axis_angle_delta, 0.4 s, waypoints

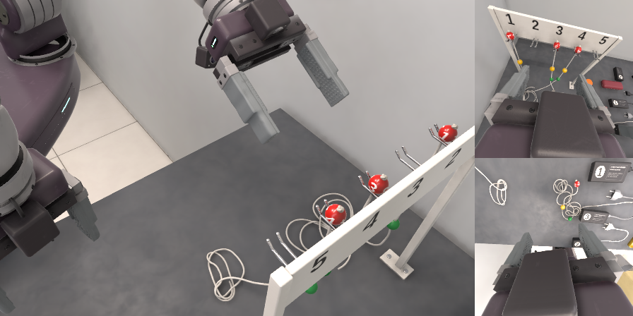R 314 -274 221, 0 0 -100, -50 -86 0, 94. L 565 -113 328, 62 -61 -49, -70 -72 0, 94. Camera 535 -447 602, -8 68 -73, 99 14 2

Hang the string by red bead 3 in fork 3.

done
